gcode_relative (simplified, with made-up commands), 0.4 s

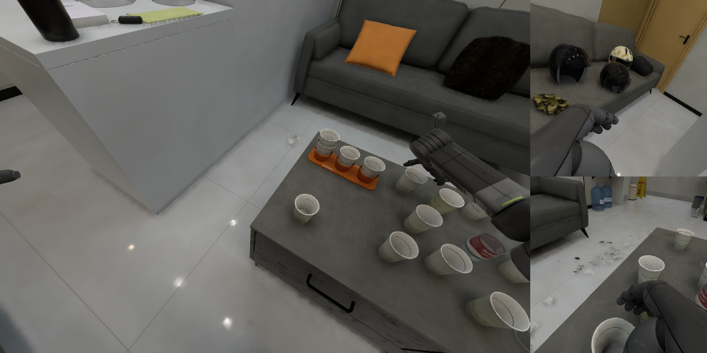R 686 -659 568, 46 -24 -86, -45 -89 0, 85, tips 15 -3 125, 21 97 126, 4 97 126, -12 97 122, -28 98 106. L 500 321 824, 80 22 -56, 27 -96 0, 96, tips 15 12 123, 21 -106 124, 4 -106 125, -13 -107 122, -28 -104 102. Base. Camera 328 -16 1031, 61 -15 -78, -14 -99 7

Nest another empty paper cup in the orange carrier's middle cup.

T1 G91 G1 X-1.6 Y-0.2 Z-24.0 A0.5 B0.0 C0.0 S85.4
